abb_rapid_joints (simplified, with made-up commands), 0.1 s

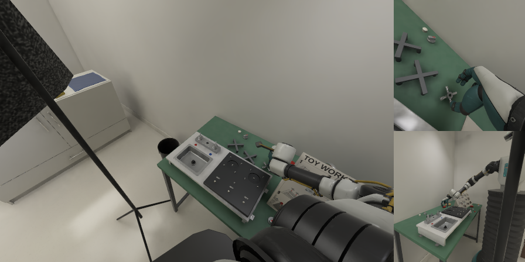R joints -31 61 88 16 -46 88, 284 -640 866, 0 0 -100, 48 -87 0, 49, tips 15 15 124, 24 78 125, 6 79 125, -10 40 66, -22 39 59. Torso joints 462. Base. Head -30 44. Camera 60 -48 1568, 62 -36 -70, -50 -87 0
MoveAbsJ [-31.2,60.7,87.6,16.3,-46.2,87.8], v10, fine, tool0;
g_MoveTo 48.9;
Set_thumb [14.9,14.7,124.0];
Set_index [24.2,78.5,125.1];
Set_middle [6.3,78.8,125.1];
Set_ring [-9.9,40.1,65.9];
Set_little [-21.7,39.4,59.4];
Set_torso [462.1];
Set_base [0.0,0.0,0.0];
Set_head [-30.1,44.0];

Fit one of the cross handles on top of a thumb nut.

MoveAbsJ [-30.7,60.0,87.2,15.8,-46.3,87.3], v30, fine, tool0;
g_MoveTo 49.0;
Set_thumb [14.7,14.3,124.0];
Set_index [24.3,77.9,125.0];
Set_middle [6.6,78.8,125.1];
Set_ring [-9.9,40.2,65.7];
Set_little [-21.5,39.4,59.5];
Set_base [-0.1,0.1,0.0];
Set_head [-29.9,44.0];
